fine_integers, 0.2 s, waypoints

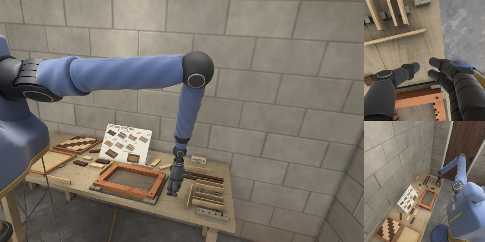R 181 -800 95, -1 1 -100, -80 60 1, 18, tips 0 -21 177, 15 19 178, -15 19 178. Base. Camera -637 -641 790, 94 -18 -29, -16 -98 9
18085,-79985,9455,14084,-27997,-194,1795,0,-2121,17695,1517,1940,17809,-1517,1908,17778,0,0,0

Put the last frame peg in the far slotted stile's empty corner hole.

15400,-84804,9305,15174,-27421,-204,1826,0,-2093,17686,1517,1923,17805,-1517,1917,17774,0,0,3
